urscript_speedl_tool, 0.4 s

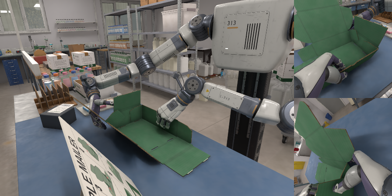R -186 341 734, 88 22 -42, -47 57 -68, 94, tips 15 -6 124, 21 103 125, 4 103 125, -13 104 122, -28 102 103. L 55 380 724, -12 86 49, 88 -14 46, 0, tips 17 -41 123, 21 -54 125, 4 -53 124, -12 -51 120, -27 -52 108. Base. Camera 428, -2 35 94, 100 5 0

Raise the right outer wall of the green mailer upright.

speedl(in_tool([0.000, -0.061, 0.030, -0.08, 0.09, -0.24]), a=5) # right
rq_move(47) # right
set_thumb([-0.001, 0.032, 0.002]) # right
set_index([-0.001, -0.026, 0.005]) # right
set_middle([0.000, -0.003, 0.000]) # right
set_ring([0.000, -0.012, 0.000]) # right
set_little([0.000, -0.009, 0.004]) # right
speedl(in_tool([0.000, 0.000, 0.000, 0.00, 0.00, 0.00]), a=5) # left
rq_move(255) # left
set_thumb([0.000, 0.000, 0.000]) # left
set_index([0.000, 0.000, 0.000]) # left
set_middle([0.000, 0.000, 0.000]) # left
set_ring([0.000, 0.000, 0.000]) # left
set_little([0.000, 0.000, 0.000]) # left
set_base([0.000, 0.000, 0.000])
